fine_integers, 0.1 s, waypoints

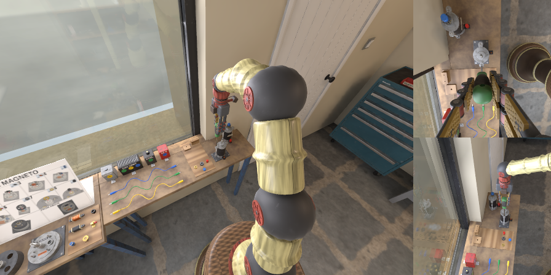R 645 -44 298, -1 0 -100, -97 -24 1, 31. Camera 54 172 952, 63 -16 -76, -24 -97 0
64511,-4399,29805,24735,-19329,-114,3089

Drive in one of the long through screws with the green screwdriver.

64519,-4417,29143,22355,-22022,-125,1818
